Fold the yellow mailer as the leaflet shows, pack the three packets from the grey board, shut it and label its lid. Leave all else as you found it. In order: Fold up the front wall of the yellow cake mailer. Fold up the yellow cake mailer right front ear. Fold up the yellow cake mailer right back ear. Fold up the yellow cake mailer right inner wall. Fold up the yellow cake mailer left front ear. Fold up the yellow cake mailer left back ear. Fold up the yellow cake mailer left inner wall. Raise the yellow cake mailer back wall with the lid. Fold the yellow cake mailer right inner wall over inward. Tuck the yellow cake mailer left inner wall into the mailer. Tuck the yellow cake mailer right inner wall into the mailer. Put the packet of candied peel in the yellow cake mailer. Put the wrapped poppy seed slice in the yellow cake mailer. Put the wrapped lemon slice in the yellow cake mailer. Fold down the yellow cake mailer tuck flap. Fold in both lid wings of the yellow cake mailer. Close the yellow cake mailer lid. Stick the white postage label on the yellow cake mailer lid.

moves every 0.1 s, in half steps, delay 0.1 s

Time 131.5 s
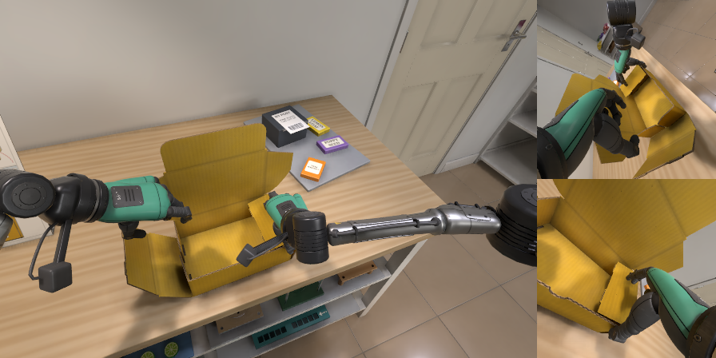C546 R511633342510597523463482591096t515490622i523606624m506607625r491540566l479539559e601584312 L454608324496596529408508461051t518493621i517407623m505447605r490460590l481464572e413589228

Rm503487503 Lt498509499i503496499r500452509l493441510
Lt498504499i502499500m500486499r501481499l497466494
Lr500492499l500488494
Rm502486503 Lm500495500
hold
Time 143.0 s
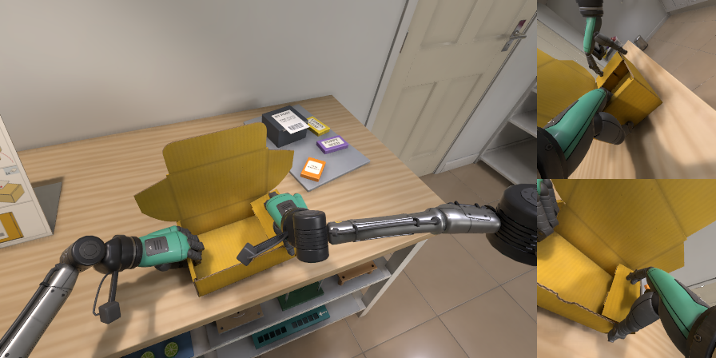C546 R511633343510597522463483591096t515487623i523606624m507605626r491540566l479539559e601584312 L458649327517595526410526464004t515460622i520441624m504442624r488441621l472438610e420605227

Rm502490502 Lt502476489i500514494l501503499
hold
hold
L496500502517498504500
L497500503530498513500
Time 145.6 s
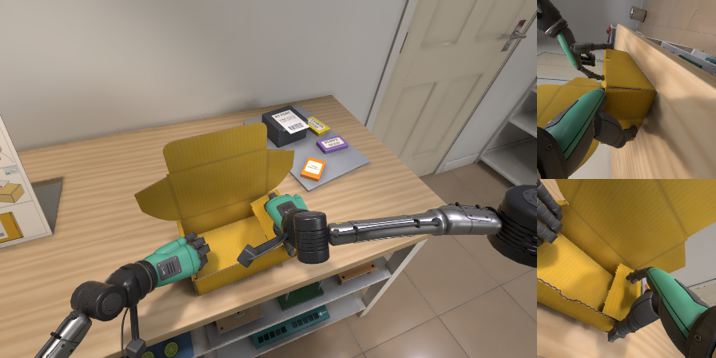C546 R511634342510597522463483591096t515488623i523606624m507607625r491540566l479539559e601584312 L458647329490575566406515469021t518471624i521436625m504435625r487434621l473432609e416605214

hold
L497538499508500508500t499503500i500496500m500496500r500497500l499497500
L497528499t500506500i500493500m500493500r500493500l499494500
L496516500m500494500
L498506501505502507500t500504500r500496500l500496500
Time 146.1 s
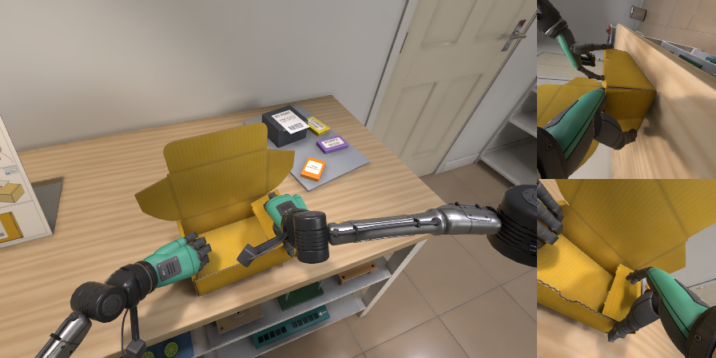C546 R511634342510597522462483591096t515488623i523606624m506606625r491540566l479539559e601584312 L458647329489575566406514468033t515477624i521430625m504429625r487429621l472427609e416605213

R507522501 L500498500502500504500
R508506499m501490503 L501496502489498500500
R509488496 L502496504477496497500
R509472496 L503498503465496493500
R507460495m500497500 L504498500457496492500
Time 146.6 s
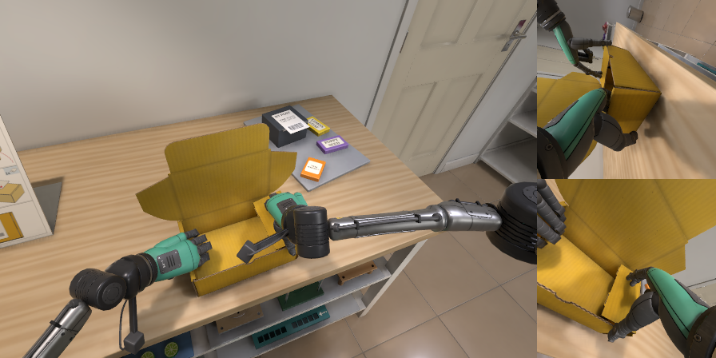C546 R511631342511597519463486592096t515487623i523606624m507598628r491540566l479539559e601583312 L458646329489583555407511465037t515479624i521427625m504427625r487426621l473424609e416604216

R507448497m500501499e505474502 L504498500457494490500
R512438502m500505499e510468502 L504500500461494490500
R515432505500498500500m500509498e517468499 L503504501472496495500e508490540
R517434508499492503500m500508498 L502510504480498498500
R519450509501476506500 L501514506486498502500
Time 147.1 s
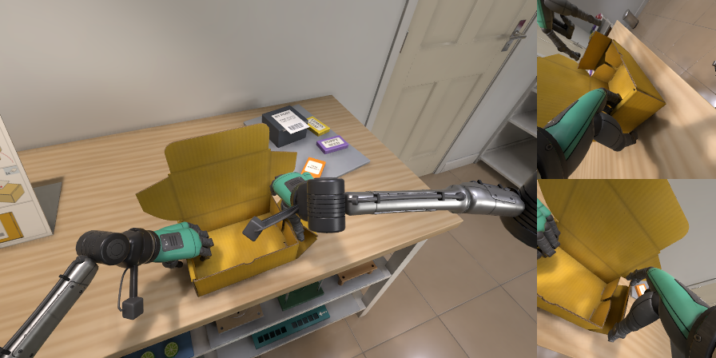C546 R514615342511598518461487591096t515488623i523606624m507602626r491540566l479539559e604577313 L459647328494597524409505459037t515479624i521427625m504427625r487426621l473424609e418602228

R518474507502460510500 L501518506488498503500
R518486507503454512500 L499518509491500504500
R517490510504452514500 L499520509493500503500
R518490512504450514500 L497524508492498501500i500499501
R518492512504452514500 L496530506490498502500
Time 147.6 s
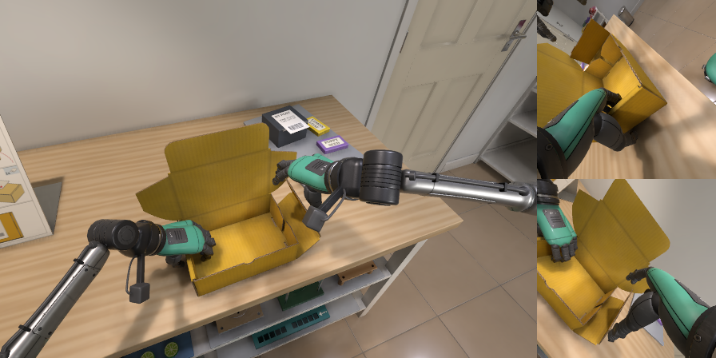C546 R519609344494597522432480570096t515488623i523606624m507606625r491540566l479539559e621574305 L460650330492599515409500458036t515479624i521429624m504427625r487426621l473424609e421602234

R518492516504452514500 L495530504i500496502
R517494519504452514500 L492530501495500504500
R514492518503458512500 L491530499i500492502
R511494517502464510500 Li500491503
R505498513501478506500 Li500490503
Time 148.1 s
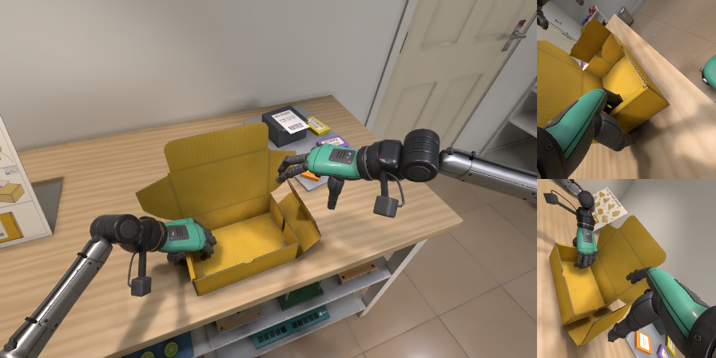C546 R523605347474595519412469535096t515488623i523606624m507606625r491540566l479539559e633574296 L460650331493599512409499458035t515479624i521432624m504427625r487426621l473424609e423602237

R501502506 Li500489503
Li500488503
R497502503 Li500488503
Li500487502
Li501488502
Li501489501
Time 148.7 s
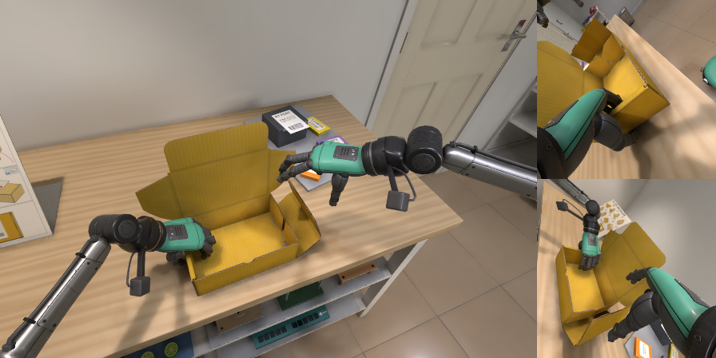C546 R524605347471594518410467529096t515488623i523606624m507606625r491540566l479539559e634574295 L460650331494599513410500457037t515479624i520428626m504427625r487426621l473424609e423602237

Li502491501
Li502494501
Li502496501
R498504505
R499504507 Li503498501
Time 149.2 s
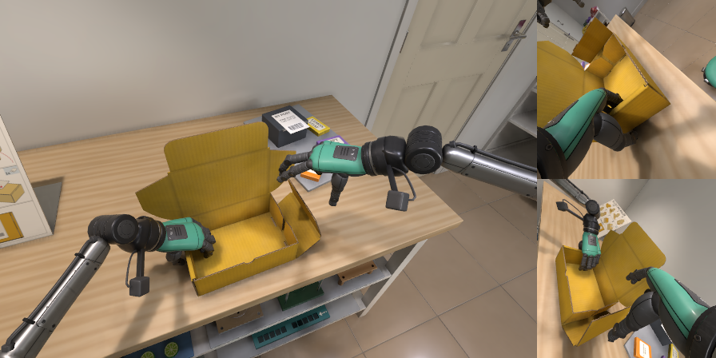C546 R524605347471594518410467529096t515488623i523606624m507606625r491540566l479539559e634574295 L460650331494599513410500457040t515480624i520423626m504427625r487426621l473424609e422602237

hold
Li503499501
R497502503 Li502500501
Li502501501
hold
Rm499501500r499500503l500499501 Li502501501
Ri499500500m498501500r499502527l502497513 Li502502501
Ri498500500r496527551l499509538
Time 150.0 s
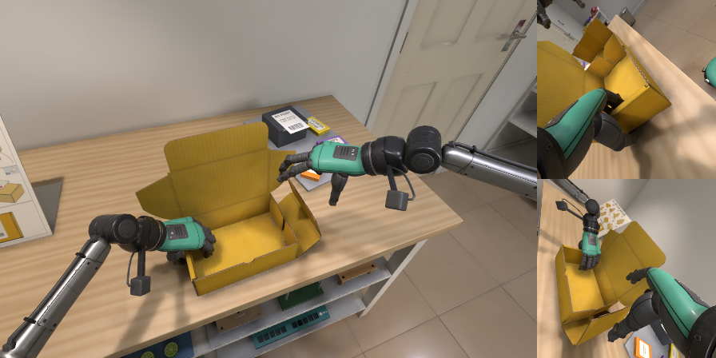C546 R524606348471594518410467530096t515488623i523606624m507606625r490540566l479539560e633574295 L460650331494599514410501457039t515480624i521424626m504427625r487426621l473424609e423602237

Rm498500500r494557551l494540547 Li502503500
Rr497564530l491567529
Rr501543507l494556507 Li502503500
Rr503516498l498528495 Li502504500
Rr501506498l500509495
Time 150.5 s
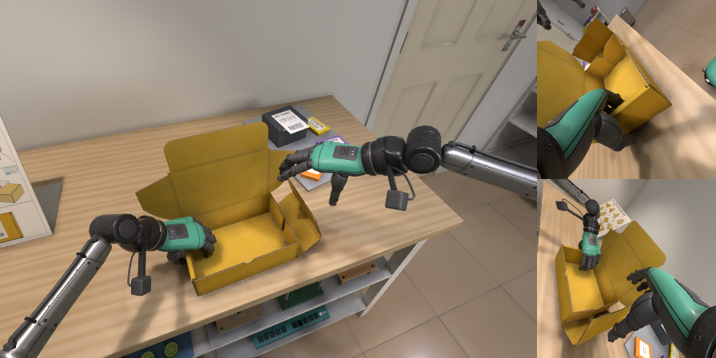C546 R524606348471594518410467530096t515488623i521606624m504607625r486601623l472596607e633574295 L460650332494599513410501457039t515480624i521425626m504427625r487426621l473424609e423602237

R504504509500492500500t500505501i500490501m500494500r500497499l501494503
R516510522503476501500t500511501i500484501m500488500r500491500l501490504 Li502505500
R527514534505462502500t500512501i500485501m500487500r500488500l500489505
R534514540506454504500t500513500i500487500m500487500r500488500l500489502e484512513
R535514542506448504500t500513500i500487500m500488500r500488500l499490500e474514522 Li502506500
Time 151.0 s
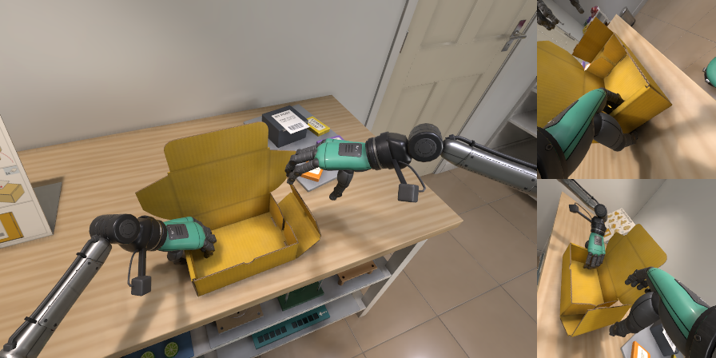C546 R527607351468594515407466514081t515497624i521591625m504596625r488596622l473590609e633576295 L460650332494599514410501457039t515480624i521425625m504427625r487426621l473424609e423602237

R533514542506446504500t500513500i500489500m500488500r500488500l500497500
R532516541506448504500t500512500i500495500m500489500r500489500l500497500 Li502506500
R531518541506448504500t500505500i500498500m500495500r500495500
R527530534505456507500t500503500i500499500m500496500r500496500 Li501507500
R520548526500468511500t500501500i500497500m500499500
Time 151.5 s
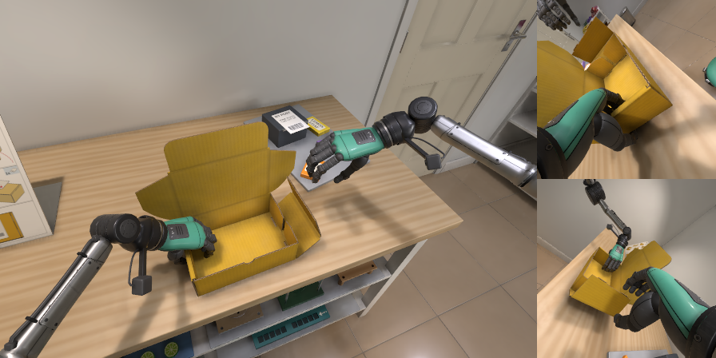C546 R537611362460592502413463468050t515514624i521579625m504580625r488580622l473581610e622580303 L460650332494599514410500457039t515480624i521425625m504427625r487426621l473424609e423602237

R515564520497482514500t500508500i500495500m500498500
R507570512494492516500t500501500i500499500m500499500 Li501507500
R502558506494496511500i500502500
R499530503i500503500 Li501508500
hold
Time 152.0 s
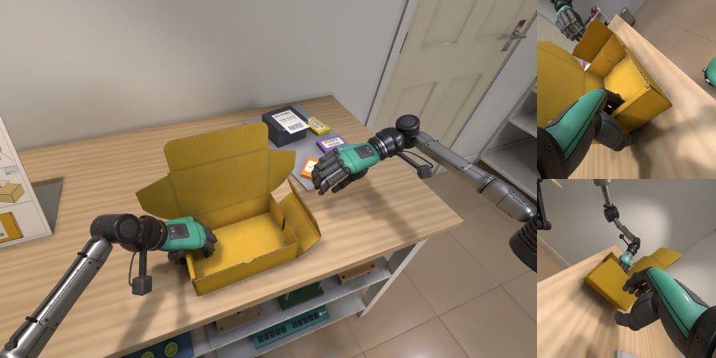C546 R541626365449585492425451455045t515517624i521576625m504578625r488578622l473581610e611589307 L460650332494599513410501457038t515480624i521426625m504427625r487426621l473424609e423602237

R496500502500500500500
hold
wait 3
Li502508499
R496498502
hold
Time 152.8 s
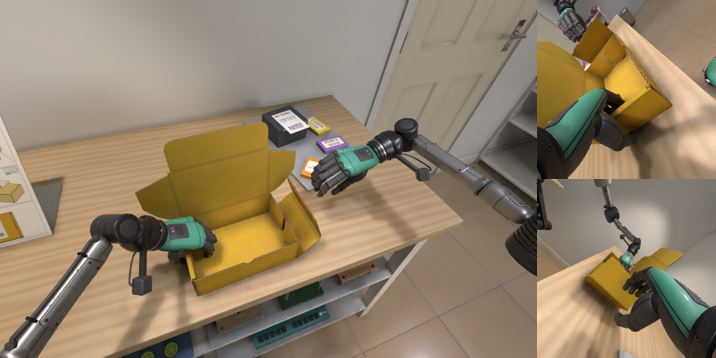C546 R541626365448585492426451455047t515516624i521578625m504578625r488578622l473581610e611589307 L460650332494599514410501457038t515480624i521426626m504427625r487426621l473424609e423602237

Li501508499
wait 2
R477506486498504501500e515498494
R459510470497506503500
R452512464497506503500
R452510468498504505500 Li501509499
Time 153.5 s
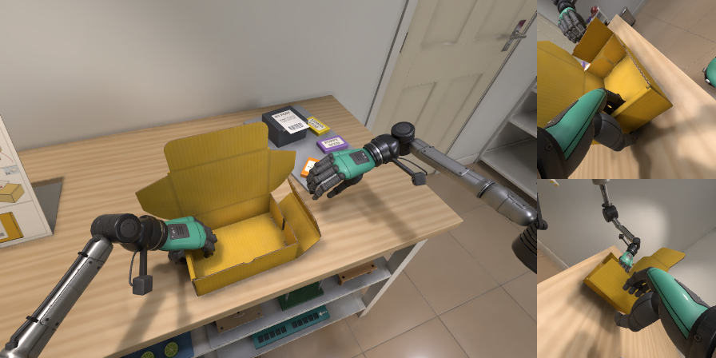C546 R536627362447584493425449457047t515516624i521578625m504578625r488578622l473581610e614589306 L461650332494599513410501457038t515480624i521427625m504427625r487426621l473424609e423602237

R452510475
R452512479
R452514479
R455514480
R457512481e491500504
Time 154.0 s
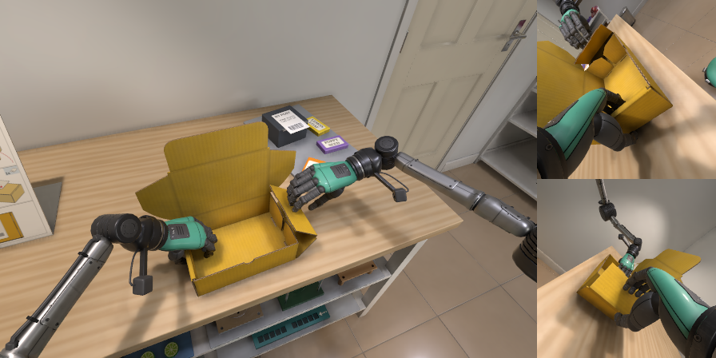C546 R524630355445583493426447459047t515516624i521578625m504578625r488578622l473581610e614593305 L461650332494599513410500457038t515480624i521427625m504427625r487426621l473424609e423602237

R461512480501500497500
R462510481503502492500
R464512483505504487500
R469516489507504482500
R475522493508504479500i500499500
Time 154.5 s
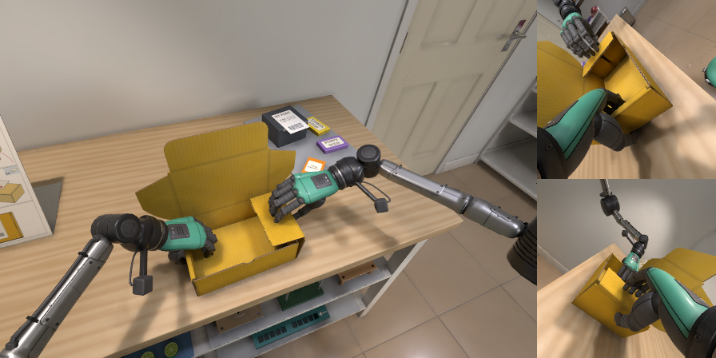C546 R514633349449586495423452459047t515516624i521578625m504578625r488578622l473581610e612593305 L461650332494599513410500457038t515480624i521427625m504427625r487426621l473424609e423602237

R483528496510504478500
R488532498509502481500
R492534501506502482500
R494536501506504484500
R494534502507504486500 Li501509500
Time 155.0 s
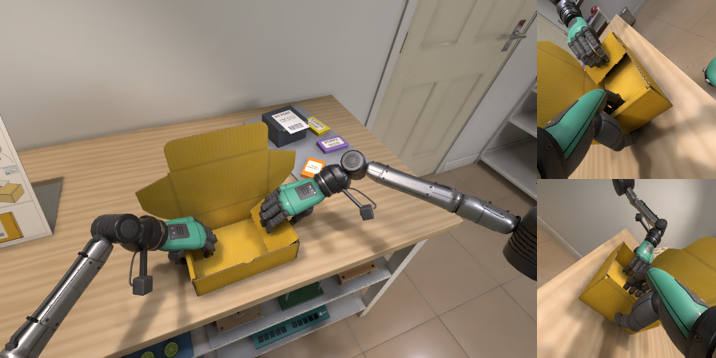C546 R511640348465594503414470458047t515516624i521578625m504578625r488578622l473581610e610591307 L461650332494599514410500457038t515480624i521427625m504427625r487426621l473424609e423602237

R496532500505502487500
R496520502
R496508502501500497500
Li501510499
hold
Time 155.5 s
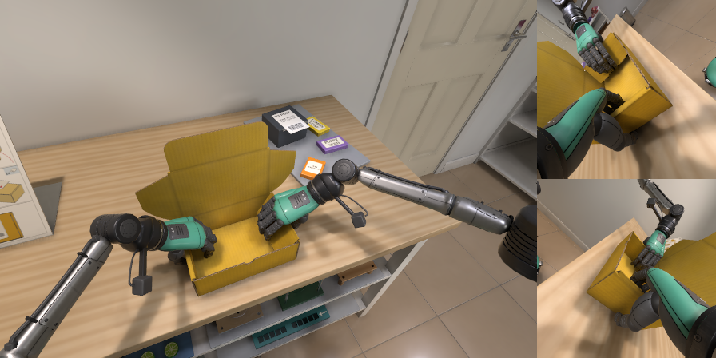C546 R511646348473596507411479459047t515516624i521578625m504578625r488578622l473581610e608591308 L460650332494599514410501457038t515480624i521427626m504427625r487426621l473424609e423602237

hold
Ri499498500
Li501510498
R499504503
hold
Ri500498500
hold
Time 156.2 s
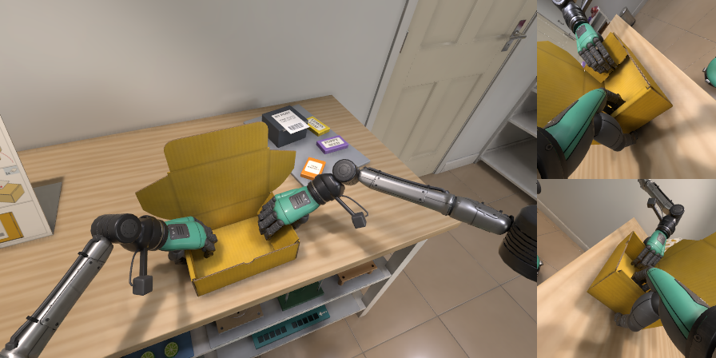C546 R511646348473596508411479459047t515516624i520578625m504578625r488578622l473581610e608591308 L461650332494599514410501457038t515480624i521427625m504427625r487426621l473424609e423602237

Ri501498500
R496502502501500497500t500503500i501499500m500498500r500497500l500499500
R499502503t500505500i501500500m500495500r500495500l500497500
R502504504502500495500r500495500l500497500
R502504504501502493500t500504500m500501500r500495500l500497500
R502504504501502493500t500504500m500501500r500495500l500497500e500488504
R502504504502502495500t500504500r500499500l500497500
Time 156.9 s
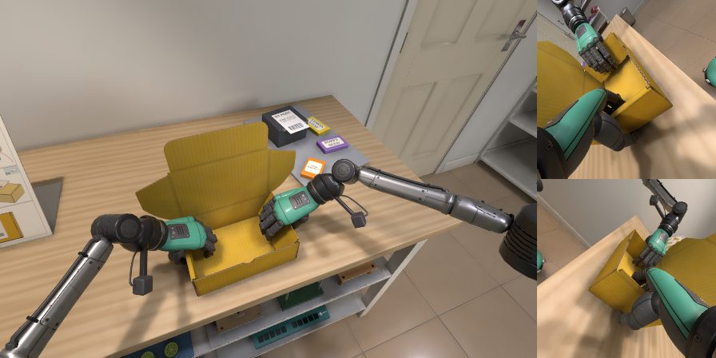C546 R512647348477597509411482459042t515520624i522578625m504576625r488573622l473578610e608590308 L461650332494599514410501457038t515480624i521427625m504427625r487426621l473424609e423602237

R502504506502502495500t500504500l500496500
R502504506502500495500t500504500l500496500
R502506506501500493500t500504500l500496500
R502506506501502493500r500499499l500496500
R504506505501502493500t500503500i499500500m500499500l500495500
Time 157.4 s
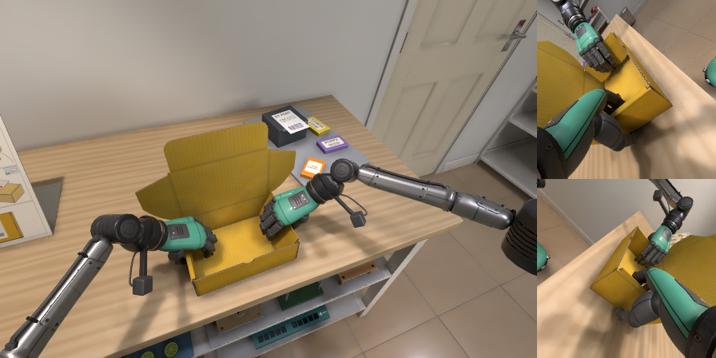C546 R513647349481598511410487459037t515526624i522579625m504578626r487575622l472572610e608588309 L461650332494599514410501457038t515480624i521427625m504427625r487426621l473424609e423602237

R504508505504502494500t500503500r500499500l500495500
R505508507504502494500t500503500m500499500r500499500l500500499
R506508508501502493500t500503500r500499500
R506508508t500503500r500499500
R505506507494500507500m500499500r500499500l500499500
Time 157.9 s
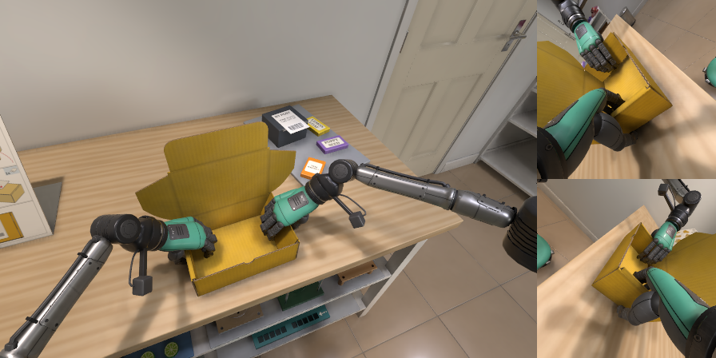C546 R514647349486598514409493460034t515530624i521580625m504579626r487576622l472571609e608587309 L461650332494599514410501457038t515480624i521426625m504427625r487426621l473424609e423602237

R508506508489498520500t500503500r500499500 Li502511499
R508506508488496527500t499503500r500499500l500499500
R508504508488496529500i500499500r500499500l501499500
R505502507493498518500t500503500l501499500
Rt500503500 Li501512499
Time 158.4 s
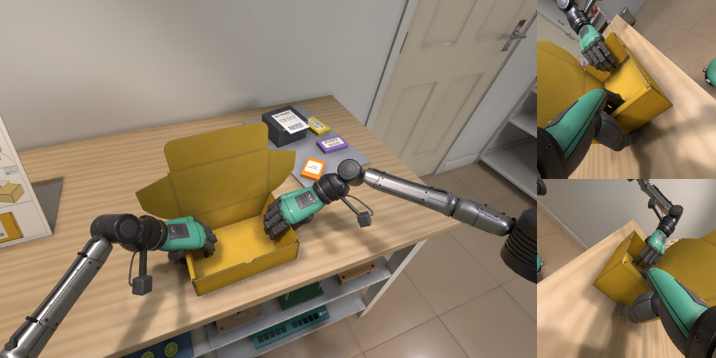C546 R514648350469595505413474458030t515534624i521580626m504579626r487578622l472574609e609592307 L460650332494599514410501457038t515480624i522426625m504427625r487426621l473424609e423602237

Ri501500500r500499499l500499500
Rt500503500l500499500
Rt500503500
R502500504t500499500m500499499r501500500l500501500
Rt501510495i499492499m500495498r500498500l500499500 Li500511498
Rt503523490i499485498m500491498r500496500
Rt504531483i499480496m500488497r500495499l500497500
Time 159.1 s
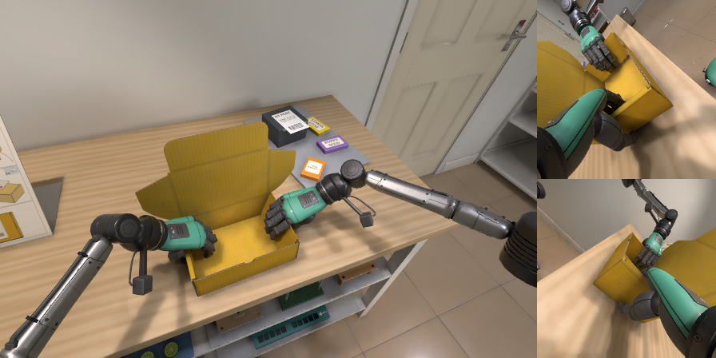C546 R515648350467594504414472458027t515538624i521581626m504580626r488579622l472577609e610593306 L461650332494599514410501457038t515480624i522427626m504427625r487426621l473424609e423602237

Rt504528486r500494499
Rr501495499l500497500
Ri500486497
Rr500496500
Rl500499500 Li501511499
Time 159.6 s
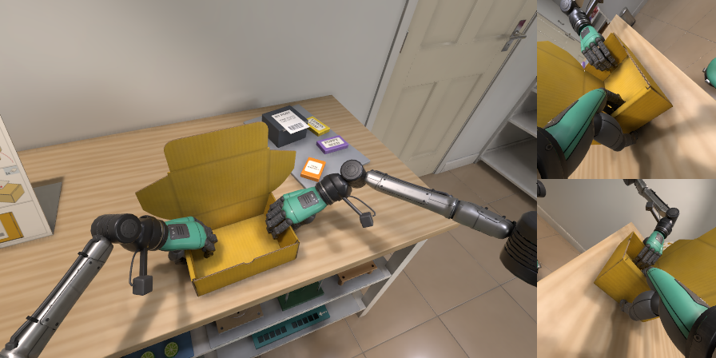C546 R515649350468595505413473458018t515543622i521575625m504575625r488575621l472575609e610593307 L461650332494599513410501457038t515480624i521427625m504427625r487426621l473424609e423602237

hold
Rt503520491i499490499m500495499
R496496502504502500500t501507498i500497500m500498500r500499500
R496494500512504497500t500499500i500501500m500501500r500501500l500501500
R493492499515504494500t500499500i500501500m500501500r500502500
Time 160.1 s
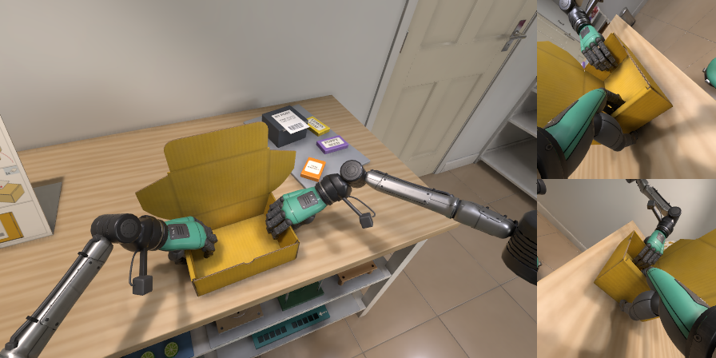C546 R515648350470595508413476458019t515542623i521576625m504576625r487575622l472575609e610592307 L461650332494599513410501457038t515480624i521427626m504427625r487426621l473424609e423602237

R491494499516504491500l500502500e508478503
R491500499509504481500l499500500e494472511
R491506499504506472500r500499500l500498500 Li501510498
R491510499501506467500i500498499r500498500l500496500
R492510501501506467500t500503498m500499499r500496500
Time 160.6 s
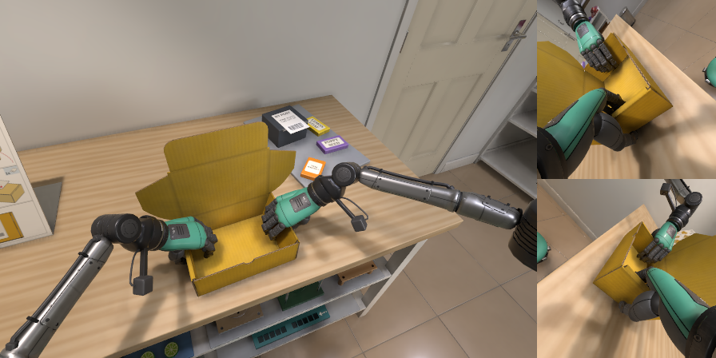C546 R514648350487598518408495460023t515539623i521578625m504577625r487576622l472575609e610587308 L461650332494599514410500457038t515480624i521427625m504427625r487426621l473424609e423602237

R494508501502504480500
Rr500497500
R498504501499500498500t500504499r500497500
Rt500495501i500500501m500501501r500498500l500502500
Rt501498501i500498501m500500501
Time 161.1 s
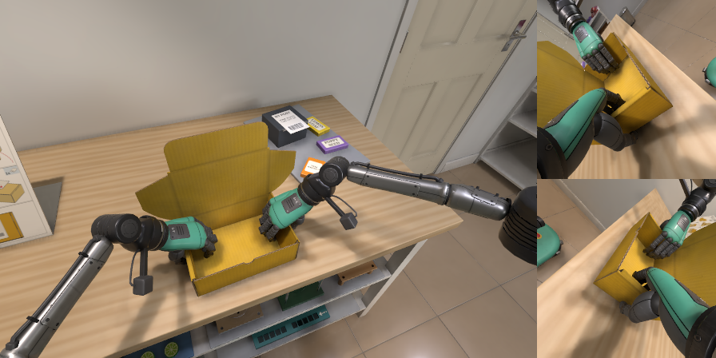C546 R514649350499598519408507462023t515539623i521577624m504577624r487574622l472572609e605583311 L461650332494599513410500457038t515480624i521427625m504427625r487426621l473424609e423602237

Rt501501499i499497500 Li502510499
Rt501503499m500499500l500501500
Rt500488501i500492500m500492500r501495500l500498500
Rt500492502i500500501m500497500r501498500l500497500 Li501510499
R502502504m500501500l500498500
R507502506t501512497i500496499m500499499r500498499l500501500
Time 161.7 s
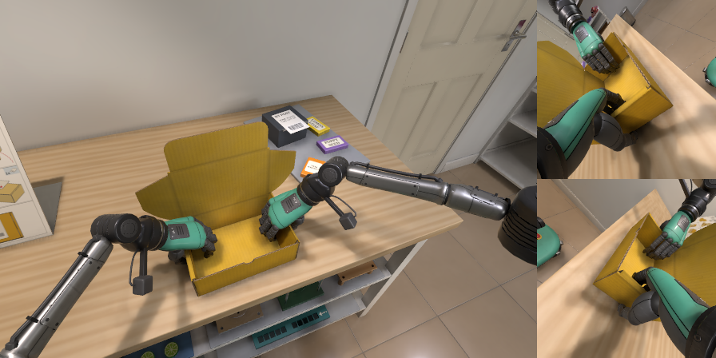C546 R514649349499598519408506462029t515530624i521574625m504574626r488572622l472573609e605584311 L461650332494599514410501457038t515480624i521427625m504427625r487426621l473424609e423602237

Rt502526491i500488498m500494498r500495499l500501500 Li501511499
Rt504533485i500482496m500490497r500494498
Rt503524488
R501502502498500501500t503523489i499483496m500491498r500494499l500498500
R501500502496498510500t502521490i499483496
